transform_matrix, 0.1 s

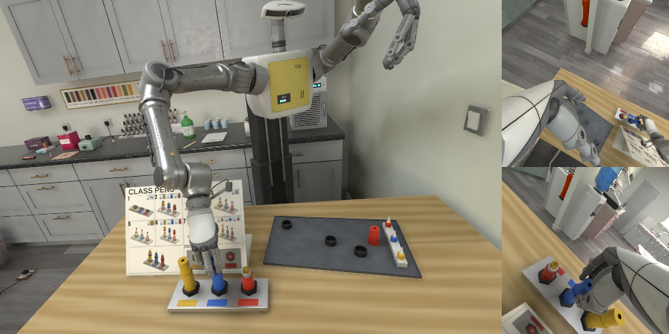R 594 -611 112, -1 -1 -100, 94 -33 -1, 29, tips 15 28 134, 26 74 136, 7 74 136, -11 43 71. L 694 -203 585, -42 -54 -73, -79 -17 59, 104, tips 9 10 133, 25 -112 135, 6 -113 135, -11 -113 131. Base. Camera 1109 -708 593, -83 38 -40, 46 88 -12
right matrix: 0.330 0.944 -0.011 0.594 0.944 -0.330 -0.007 -0.611 -0.011 -0.008 -1.000 0.112; gripper: 0.029; thumb: 0.015 0.028 0.134; index: 0.026 0.074 0.136; middle: 0.007 0.074 0.136; ring: -0.011 0.043 0.071
left matrix: 0.439 -0.792 -0.425 0.694 -0.826 -0.170 -0.537 -0.203 0.353 0.587 -0.729 0.585; gripper: 0.104; thumb: 0.009 0.010 0.133; index: 0.025 -0.112 0.135; middle: 0.006 -0.113 0.135; ring: -0.011 -0.113 0.131
base: 0.000 0.000 0.000

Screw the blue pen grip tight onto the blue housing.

right matrix: 0.308 0.951 -0.003 0.596 0.951 -0.308 0.001 -0.615 0.000 -0.003 -1.000 0.113; index: 0.026 0.074 0.135; ring: -0.011 0.044 0.071
left matrix: 0.438 -0.792 -0.425 0.693 -0.827 -0.170 -0.537 -0.204 0.353 0.587 -0.729 0.586
